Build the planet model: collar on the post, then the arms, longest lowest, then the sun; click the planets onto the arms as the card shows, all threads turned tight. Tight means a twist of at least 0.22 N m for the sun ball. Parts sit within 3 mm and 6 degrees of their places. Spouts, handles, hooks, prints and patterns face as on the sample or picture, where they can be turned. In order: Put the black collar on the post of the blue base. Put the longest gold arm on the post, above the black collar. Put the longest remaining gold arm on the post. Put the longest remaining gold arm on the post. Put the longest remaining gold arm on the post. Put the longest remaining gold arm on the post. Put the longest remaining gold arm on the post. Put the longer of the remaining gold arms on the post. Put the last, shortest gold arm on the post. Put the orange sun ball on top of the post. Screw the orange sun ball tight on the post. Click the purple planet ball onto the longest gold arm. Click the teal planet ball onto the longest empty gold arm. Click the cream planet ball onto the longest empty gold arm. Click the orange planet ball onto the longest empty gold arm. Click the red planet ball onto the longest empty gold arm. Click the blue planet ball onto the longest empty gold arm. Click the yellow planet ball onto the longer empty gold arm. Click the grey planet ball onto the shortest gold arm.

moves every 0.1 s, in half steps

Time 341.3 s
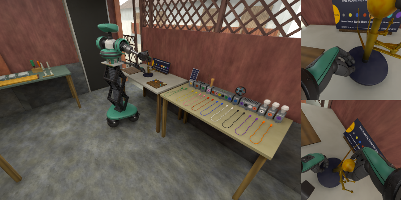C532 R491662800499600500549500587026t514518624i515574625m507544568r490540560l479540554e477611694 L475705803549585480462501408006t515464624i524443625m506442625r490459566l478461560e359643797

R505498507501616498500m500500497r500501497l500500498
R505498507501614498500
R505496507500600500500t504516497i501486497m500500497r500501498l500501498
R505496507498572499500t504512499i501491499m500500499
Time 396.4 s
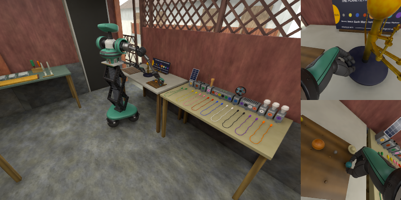C532 R538708690500600501587499549008t515531625i515564626m507544568r490541560l478541554e474590673 L475705803549585480461501408006t515464624i524443625m506443625r490459566l478461560e359643797

R504450521
R502446551
R503452582500498500500 L496524502
R502462602e490496490
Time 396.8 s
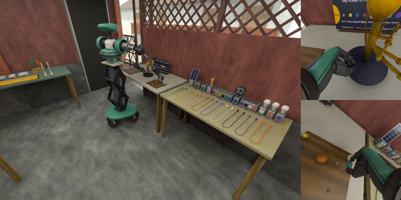C532 R538698699500600501587499550008t515531625i515564626m507544568r490541560l478541554e470584666 L475705803549585480462501408006t515464624i524443625m506442626r490459566l478461560e359643797

R503468608500496500500e496506499
R500472611
R500472608500498500500
R500474608500498500500 L496524505
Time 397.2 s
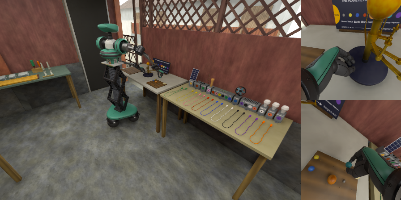C532 R537690724500600501586499551008t515531625i515564626m507544568r490541560l478541554e471585667 L475705803549585480462501408006t515464624i524443625m506442626r490459566l478461560e359644797

R501474609
R500472611500498500500
R501472609500498500500
R500472608
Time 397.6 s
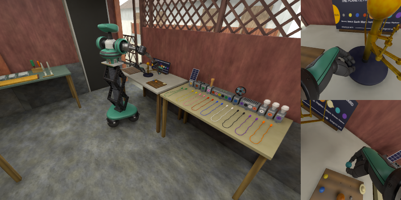C532 R537685743500600501585499552008t515531625i515564626m507544568r490541560l478541554e475587675 L475705803549585480461501408006t515464624i524443625m506442626r490459566l478461560e359644797

R501472609500498500500 Lm500484506
R501472609
R503474608500498500500e528500567
R503472608500498500500e526498570
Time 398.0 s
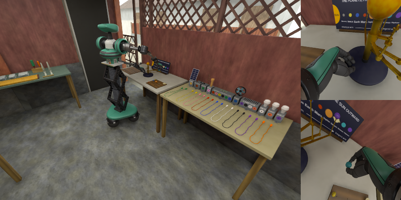C532 R536678768500600501584499553008t515531625i515564626m507544568r490541560l478541554e481588687 L475705803549585480461501408006t515464624i524443625m506442626r490459566l478461560e359644797

R503470608500498500500
R500474608
R501472609500498500500
R500472608
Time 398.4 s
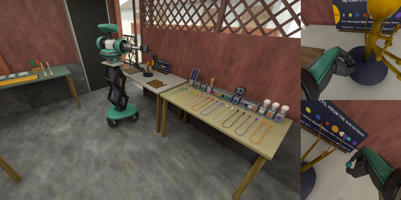C532 R535671790500600501584499555008t515531625i515564626m507544568r490541560l478541554e485588702 L475705803549585480461501408006t515464624i524443625m506442625r490459566l478461560e359644797

R500474608500498500500
R500474608
R501474609500498500500e493498595 Lm500485506
R501474609e486496600
